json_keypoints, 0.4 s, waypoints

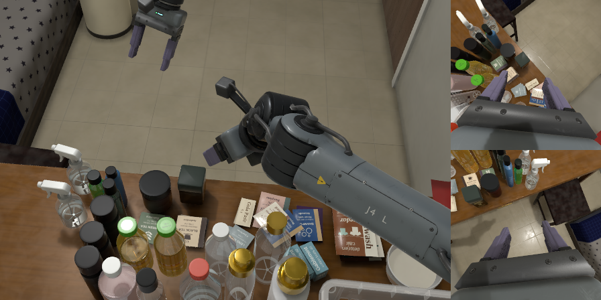R 498 -120 230, 29 43 -85, 95 -25 20, 66. L 298 149 279, 37 -36 -86, -77 -64 -6, 73. Base. Camera 268 685 1000, 4 -59 -80, -100 -8 1
{"right": {"points": [462.6, -171.8, 332.7, 457.0, -109.6, 221.6, 538.5, -130.7, 238.9]}, "left": {"points": [254.1, 192.4, 382.2, 262.7, 119.1, 276.7, 333.9, 178.8, 282.1]}, "base": [0.0, 0.0, 0.000]}

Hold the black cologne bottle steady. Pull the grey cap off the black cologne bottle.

{"right": {"points": [405.8, -157.7, 280.5, 411.2, -68.5, 189.6, 489.6, -101.2, 202.9]}, "left": {"points": [285.2, 138.7, 332.4, 323.7, 53.0, 244.5, 380.1, 126.9, 246.3]}}
